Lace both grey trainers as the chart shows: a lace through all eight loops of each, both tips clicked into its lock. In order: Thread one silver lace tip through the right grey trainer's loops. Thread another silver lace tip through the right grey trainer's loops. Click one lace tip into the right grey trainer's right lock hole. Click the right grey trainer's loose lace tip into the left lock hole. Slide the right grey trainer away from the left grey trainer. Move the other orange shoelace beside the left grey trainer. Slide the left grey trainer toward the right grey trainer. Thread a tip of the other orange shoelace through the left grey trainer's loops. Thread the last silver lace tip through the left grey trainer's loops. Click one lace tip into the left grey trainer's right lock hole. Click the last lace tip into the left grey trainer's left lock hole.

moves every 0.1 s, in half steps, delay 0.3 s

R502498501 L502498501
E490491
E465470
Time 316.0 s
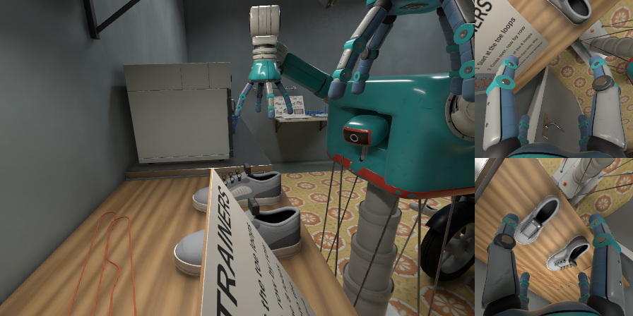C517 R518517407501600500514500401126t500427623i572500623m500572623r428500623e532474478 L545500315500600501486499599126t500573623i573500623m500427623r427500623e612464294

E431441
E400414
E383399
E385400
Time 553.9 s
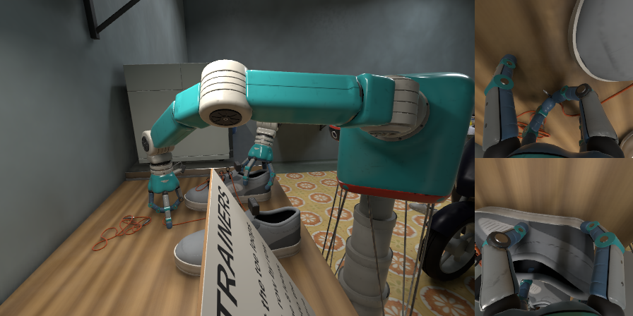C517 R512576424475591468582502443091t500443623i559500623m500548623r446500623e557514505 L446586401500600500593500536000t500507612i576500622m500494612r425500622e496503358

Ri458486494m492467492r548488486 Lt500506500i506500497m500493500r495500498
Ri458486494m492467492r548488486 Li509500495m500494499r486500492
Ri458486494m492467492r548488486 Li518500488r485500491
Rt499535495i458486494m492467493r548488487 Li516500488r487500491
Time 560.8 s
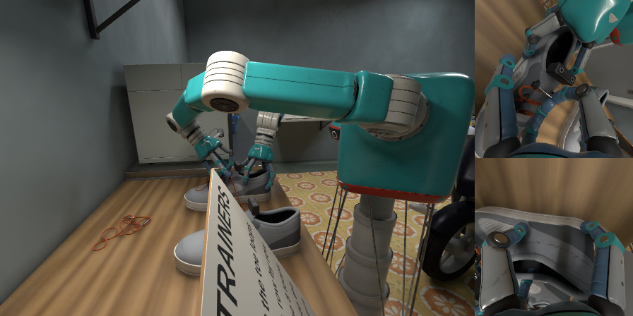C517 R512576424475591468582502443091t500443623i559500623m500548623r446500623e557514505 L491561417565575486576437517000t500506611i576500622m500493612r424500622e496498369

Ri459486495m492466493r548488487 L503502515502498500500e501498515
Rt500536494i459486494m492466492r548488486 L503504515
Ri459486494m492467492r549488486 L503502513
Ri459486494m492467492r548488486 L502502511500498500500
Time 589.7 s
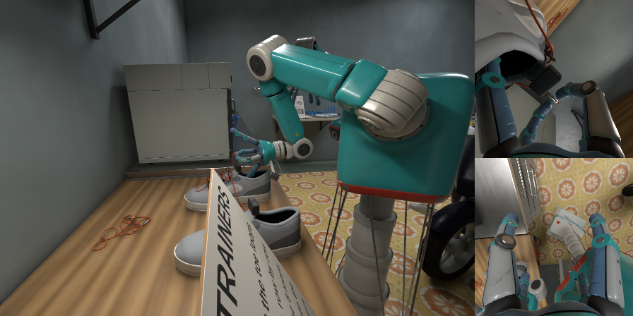C517 R568519501500600500569500428126t500427623i573500623m500572623r428500623e611478557 L497553424402511484516500401013t500513612i595500610m500487611r412500615e522482418

L524458503
L522452503
L518460502
L512474501r499500500e518474500
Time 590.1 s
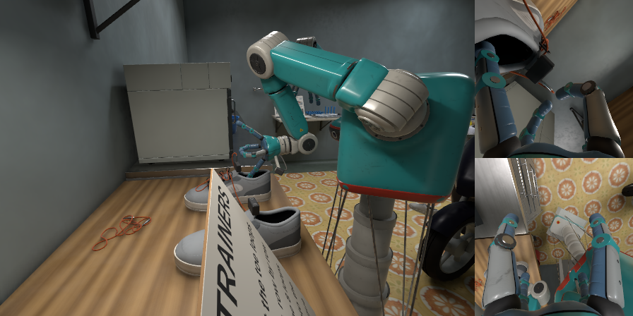C517 R568519500500600500569500428126t500427623i573500623m500572623r428500623e611478557 L501548424402511484516500401013t500513612i596500609m500487611r406500611e522480417

L504488499e517484506
L502494500e507494504
hold
hold
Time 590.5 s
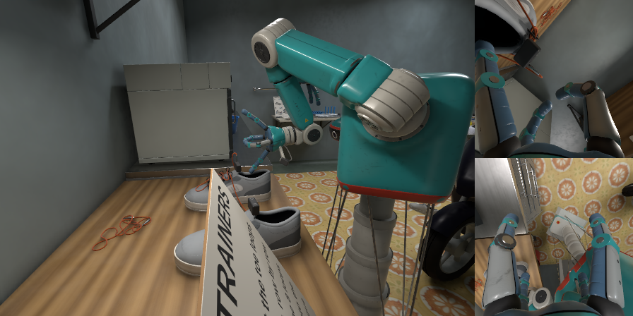C517 R568519501500600500569500428126t500427623i573500623m500572623r428500623e611478557 L504541425402511485515500401013t500513612i596500608m500487611r403500608e526472416

L498504500
L494512499
L486524497e480530500
L482532496e476538499
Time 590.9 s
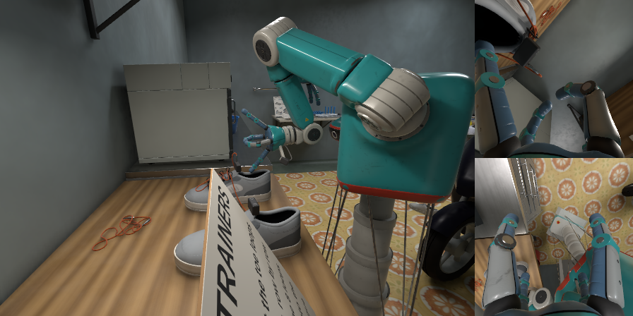C517 R568519501500600500569500428126t500427623i573500623m500572623r428500623e611478557 L504542425402511485516500401013t500513612i596500608m500487611r404500609e526473416

L484528497e484530501
L492516498
L498506500
hold
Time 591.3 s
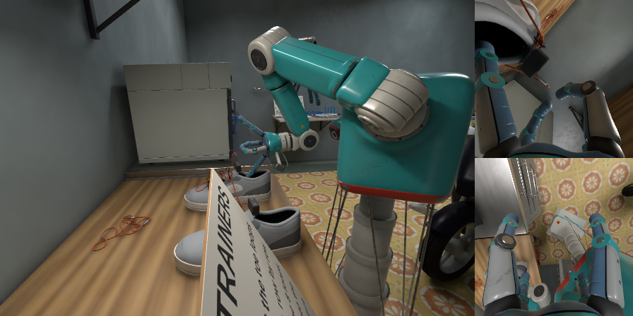C517 R567519500500600500569500428126t500427623i573500623m500572623r428500623e611478557 L501547424402511484516500401013t500513612i596500608m500487611r404500609e523478416

hold
hold
hold
L495498497e503496503
L487498495e506492501
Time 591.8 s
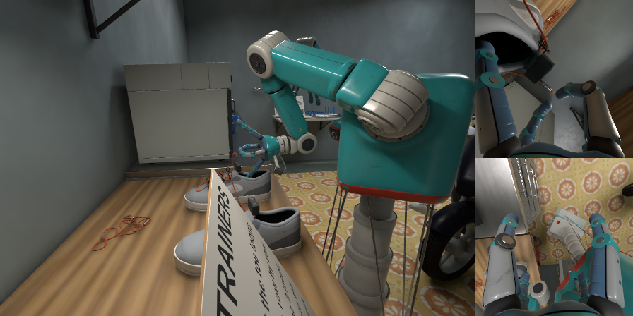C517 R568519501500600500569500428126t500427623i573500623m500572623r428500623e611478557 L500549424402511484516500401013t500513612i596500608m500487611r404500609e522480417

L484500497e502494498
L486500497
L492498498
L498498498
hold
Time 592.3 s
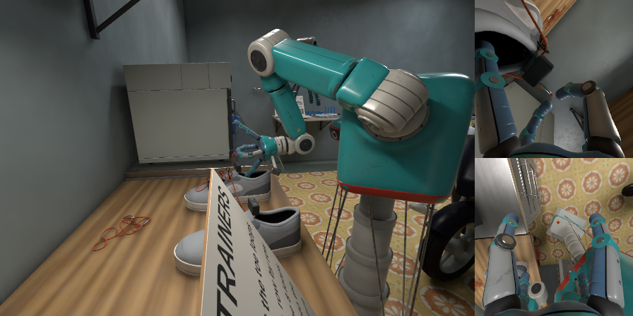C517 R568519501500600500569500428126t500427623i573500623m500572623r428500623e611478557 L497549424402510484516500401013t500513612i596500608m500487611r404500609e523479416

hold
hold
hold
Lt500496500m500504500
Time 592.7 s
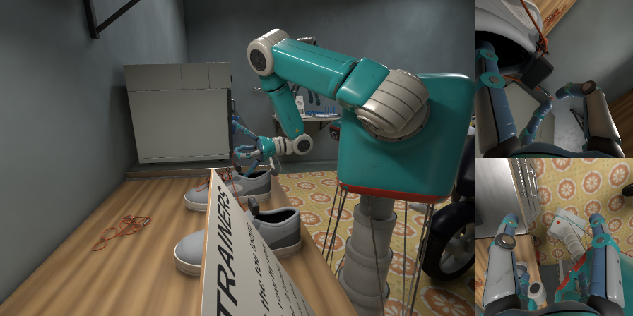C517 R568519501500600500569500428126t500427623i573500623m500572623r428500623e611478557 L497550424402510485516500401013t500513612i596500608m500487611r404500609e522479416

Lt500495500m500505500
Lt500495500m500506500
Lt500495499m500506499
Lt500494499m500506499
L500502500m500506501
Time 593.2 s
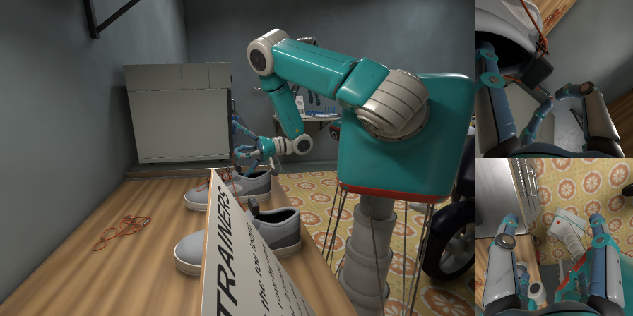C517 R568519501500600500569500428126t500427623i573500623m500572623r428500623e611478557 L497550424402511484516500401006t500509612i596500608m500490612r404500609e522479416

L500506500t500494499m500507501
L502510498t500499499m500506500
L502512498t500491493i498500502m500512490r501500501
L500514498t500484486i495500504m500522478r503500503
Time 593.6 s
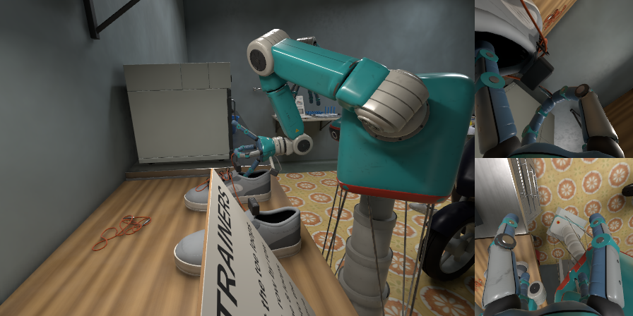C517 R568519501500600500569500428126t500427623i573500623m500572623r428500623e611478557 L497550424402510484516500401000t500505613i596500608m500495613r404500609e522479417

L500516498t500479480m500528467r506500505
L500512500t500481481i495500504r506500505
Li495500504m500527469r506500504
Lt500483483i495500504m500526472r505500504
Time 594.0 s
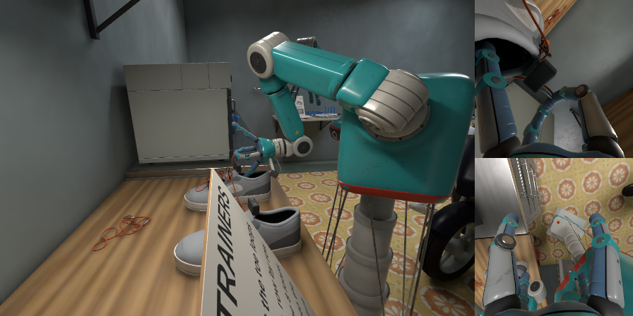C517 R568519501500600500569500428126t500427623i573500623m500572623r428500623e611478557 L497551424402510484516500401000t500504612i595500610m500496614r405500610e522480417

Lt500485485i494500504m500523476r505500503
Lt500487488m500520481r504500503
R498498500 Lt500490491i498500501m500517486r501500501
Lt500492494i499500500m500513490
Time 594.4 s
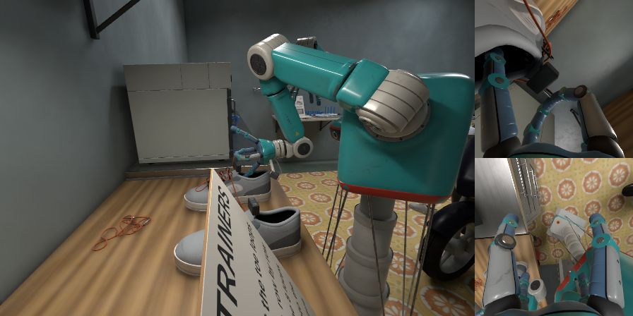C517 R568519500500600500569500428126t500427623i573500623m500572623r428500623e611478557 L497552424402510484516501401000t500504612i588500615m500496614r412500616e522481418

Lt500494496i501500499m500509494r496500497
Li503500498r495500496
Li505500497m500509493r495500496
hold
